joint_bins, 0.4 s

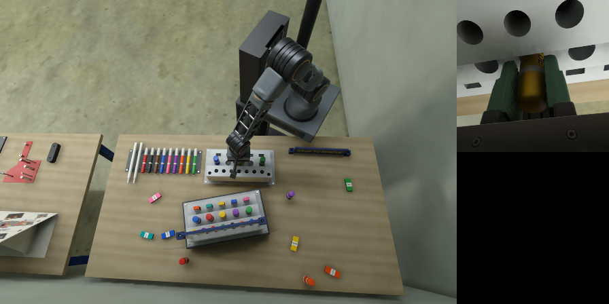R joints 108 28 122 1 29 -49, -56 -362 950, 0 -1 -100, -86 -50 0, 24. Torso joints 590. Base. Camera 149 -657 1934, -25 28 -92, 84 54 -6

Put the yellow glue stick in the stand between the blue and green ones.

128 128 128 128 128 128 105 128 128 128 128
